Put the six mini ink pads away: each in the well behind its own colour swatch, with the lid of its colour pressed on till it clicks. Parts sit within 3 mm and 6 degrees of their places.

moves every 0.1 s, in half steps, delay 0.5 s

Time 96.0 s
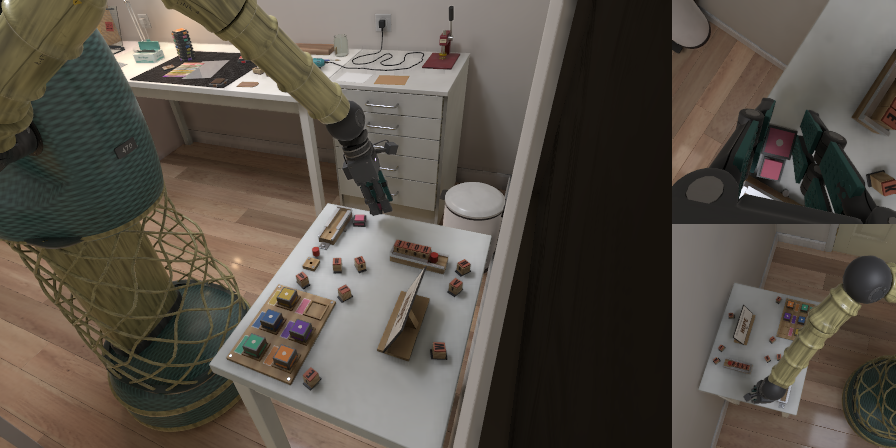C539 R517648450530595495484500401031e431504412

R455506500e489484498
R462512501e495492495
R474516501e501502494
R488520500e507512493
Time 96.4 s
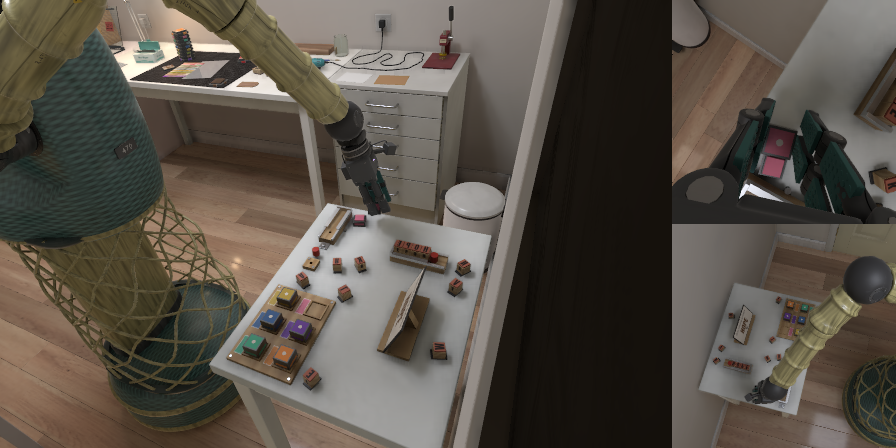C539 R515649451530595495484500401031e431503412

R496522501e511518492
R500516502e509514494
R500508502e504506501
R500504500e503504504
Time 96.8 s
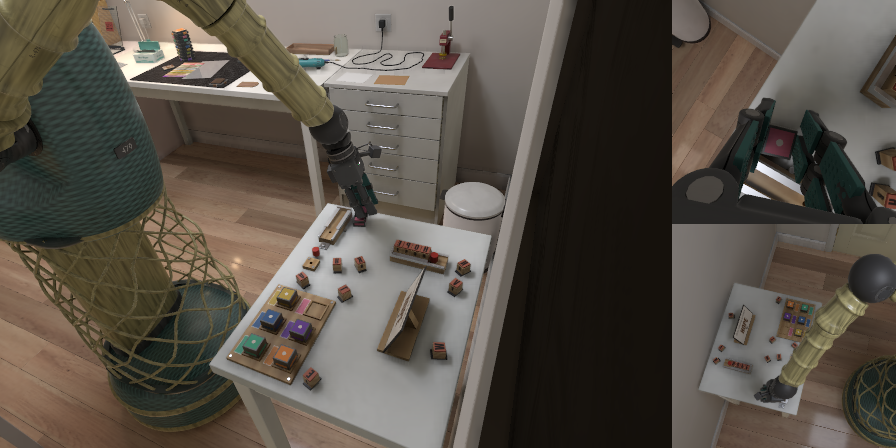C539 R507651451531595495484500401031e429500413

R500506500e503504504
Re503504504
hold
hold
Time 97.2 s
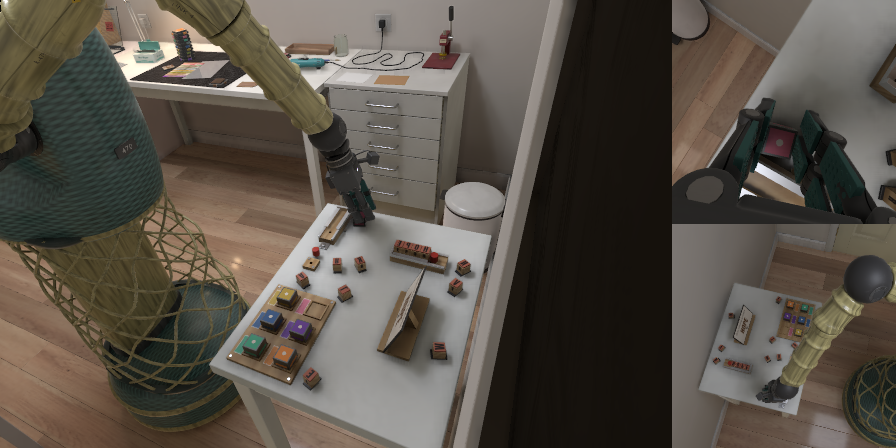C539 R506654451530595495484500401031e431503411

R500502500
R500500500500500500510
R500498500500500500508
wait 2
Re500500498
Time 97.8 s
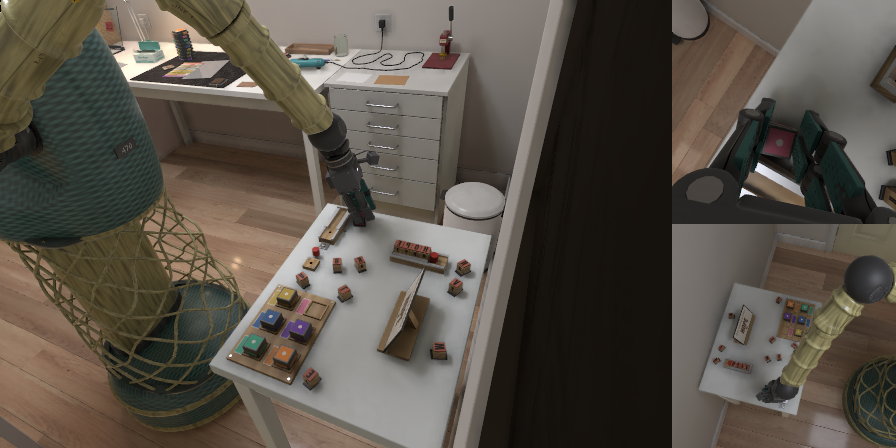C539 R506654451530595495484500401031e431503411

Re504508477
R498500500e507520450
Re508528437
Re510532433
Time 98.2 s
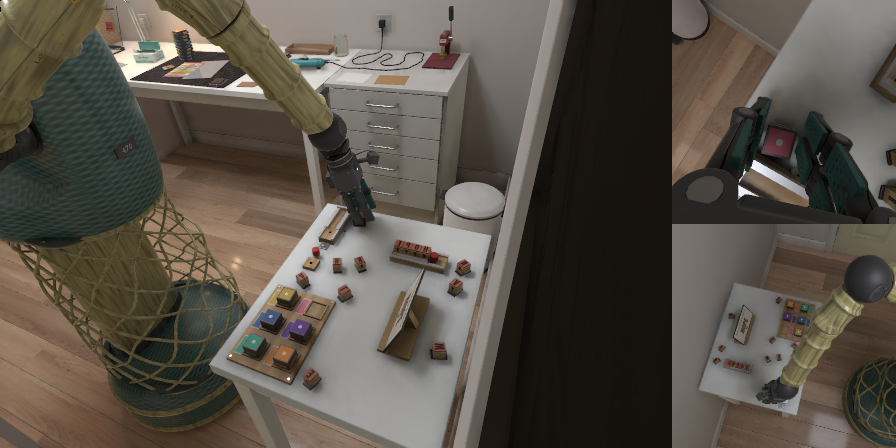C539 R506654451530595495484500401039e431503411

Re510536433
Re508540433
R500502500e508546433
R500498500498500492500e504530456
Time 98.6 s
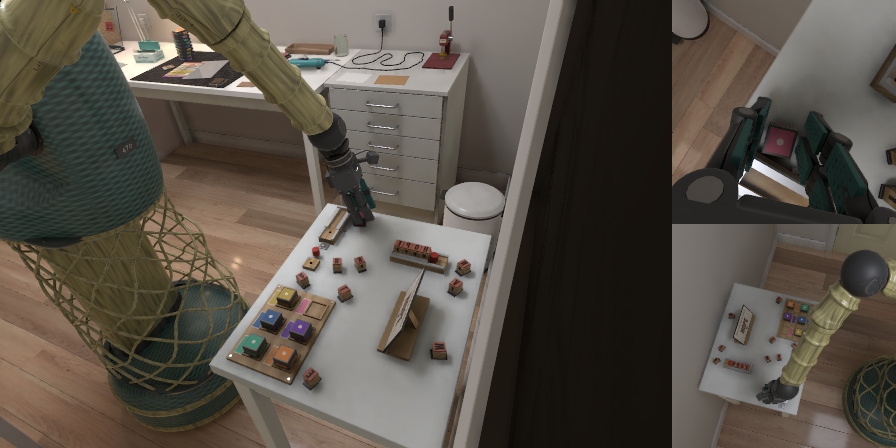C539 R506654451530595495484500401039e431505406

R500490500498502480500
R494482503497500472500
R493478503494500469500
R496484499495500474500
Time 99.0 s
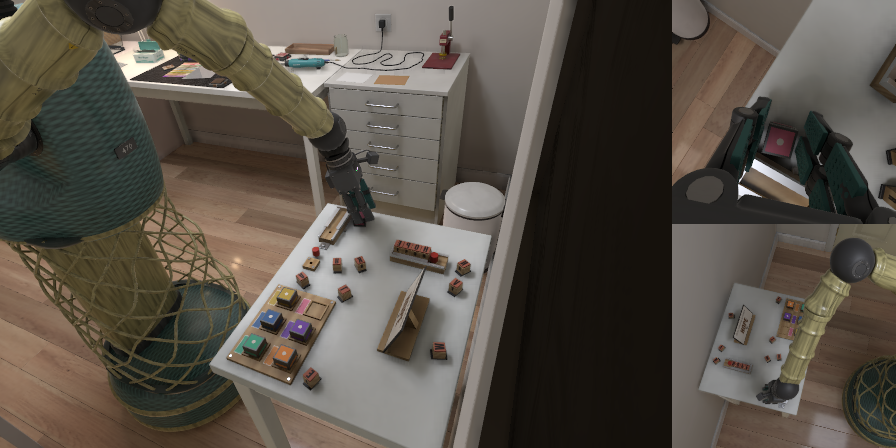C539 R506654451530595495484500401039e433513391

R500494500e498492509
R502498500499500496500e499496506
Re500498502
R498500500500500500474
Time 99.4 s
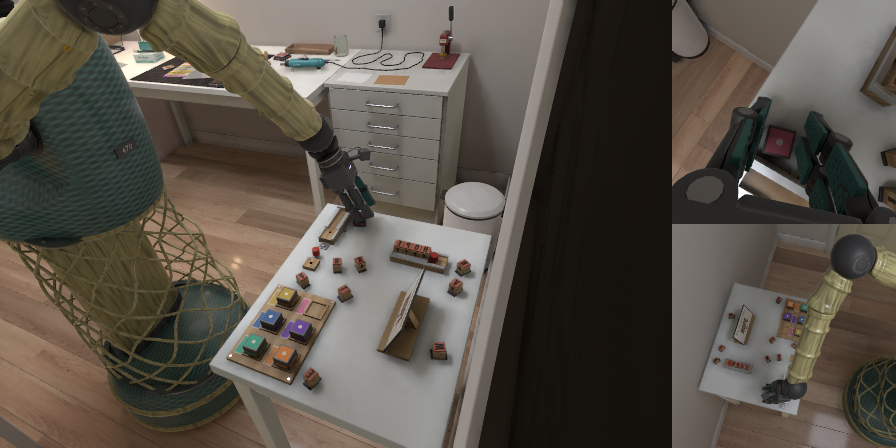C539 R506652451545589493484500401039e432512389

hold
R500500500
hold
hold
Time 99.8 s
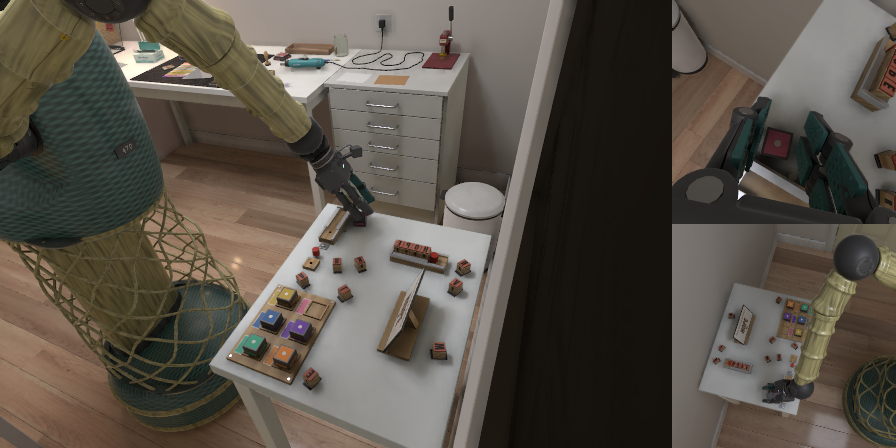C539 R505650451553585491484500401039e431509392

hold
R500502500
R500506500
R500512500
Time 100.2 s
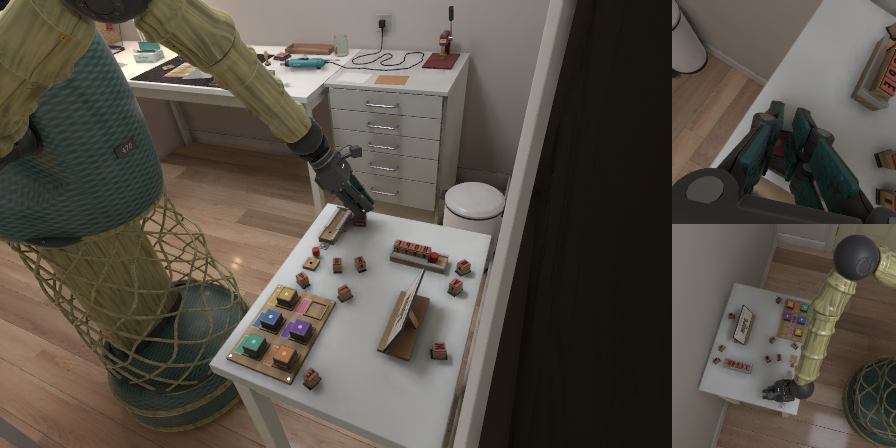C539 R505650451552585491484500401013e431510392

R500516500
R500520500
R502528500
R502536500
R502542500
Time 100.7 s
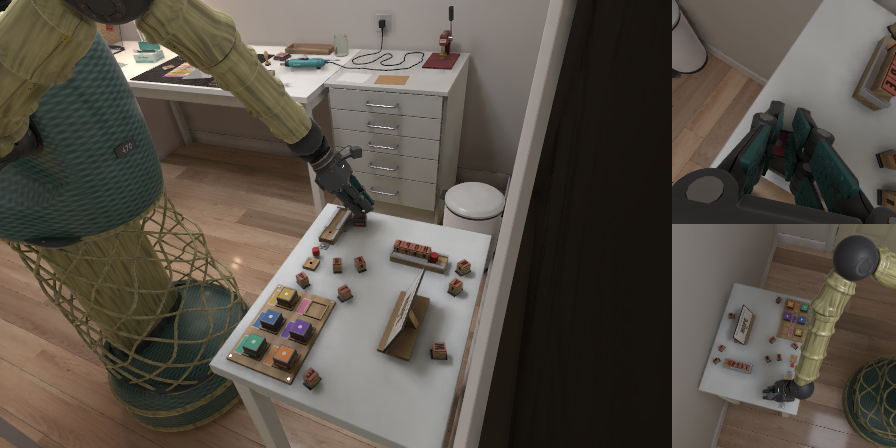C539 R505651451552585491484500401013e432510392

R502546500
hold
hold
R502528500
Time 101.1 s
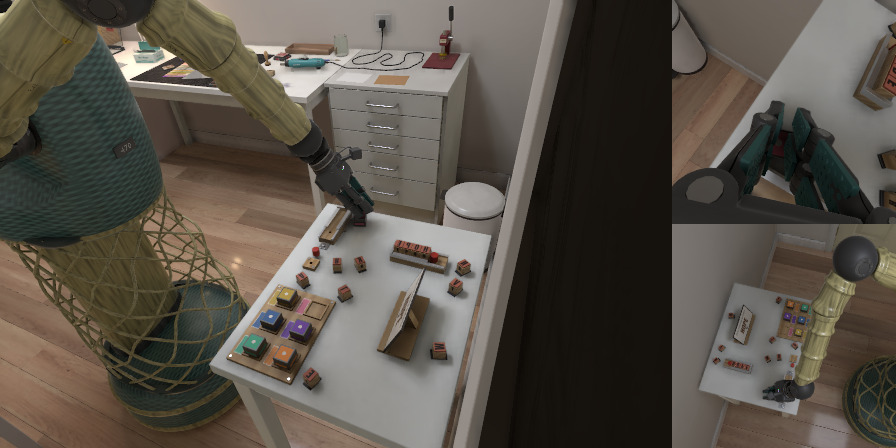C539 R505652451553585491484500401013e432511392

R500512500
R500500500e496494503
R498492500500500500527e495490505
R498490500
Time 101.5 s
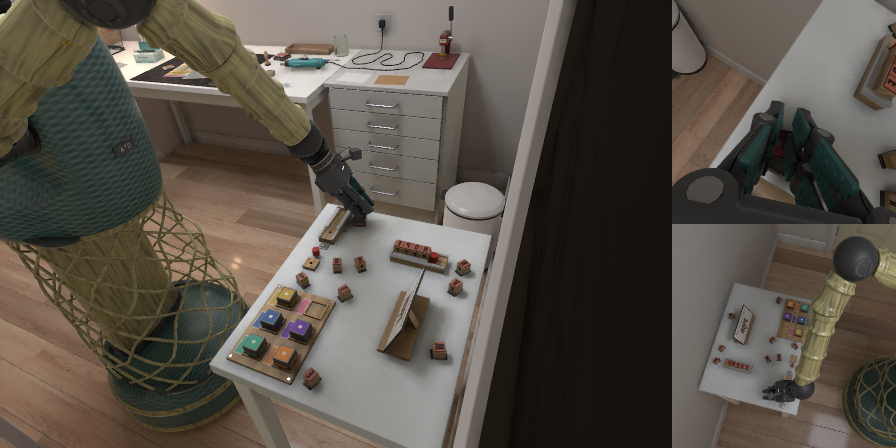C539 R505652451553584491484500401013e433512392

hold
hold
R500502500
R500512502
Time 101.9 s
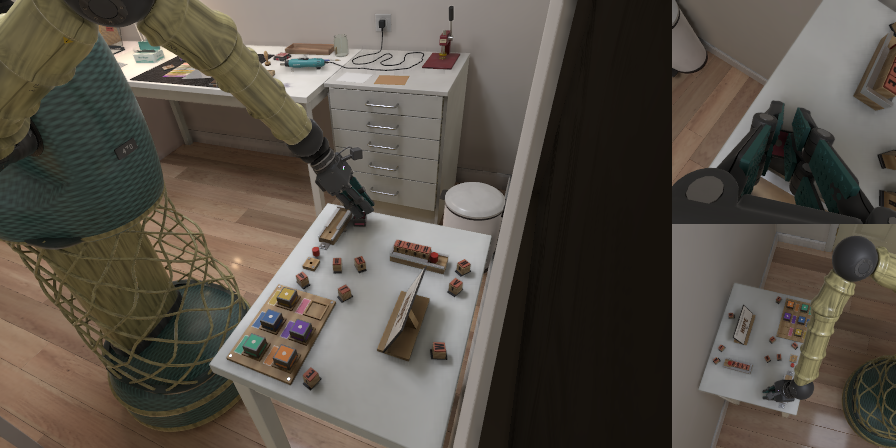C539 R505652451552585491484500401013e432511392

R500520502
R500516500
hold
R500500500
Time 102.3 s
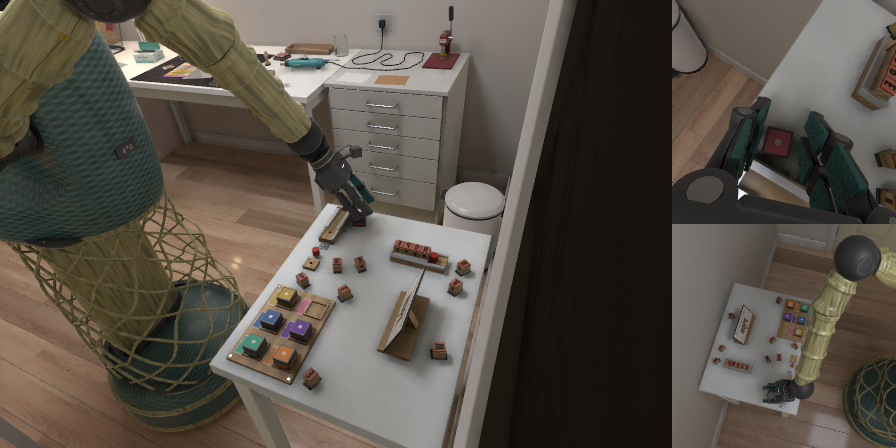C539 R505650451552585491484500401040e431509392

R500500500500500500479
R500502500
hold
hold
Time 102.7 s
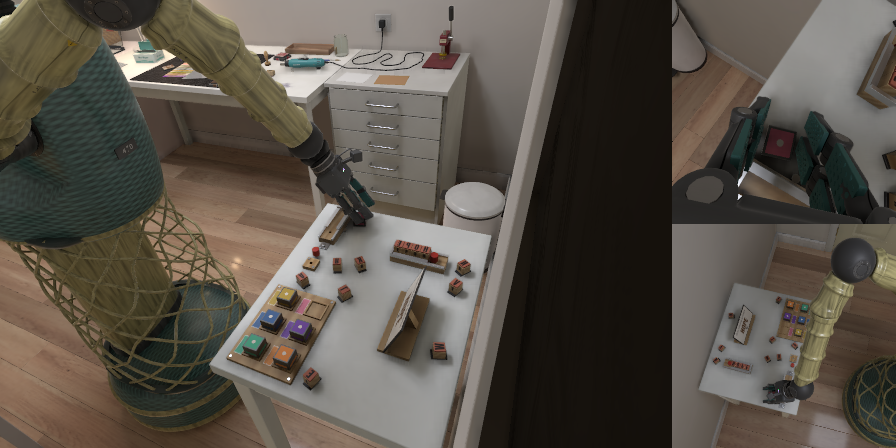C539 R505654451552585491484500401040e433512392

hold
hold
R500486500
R499470496
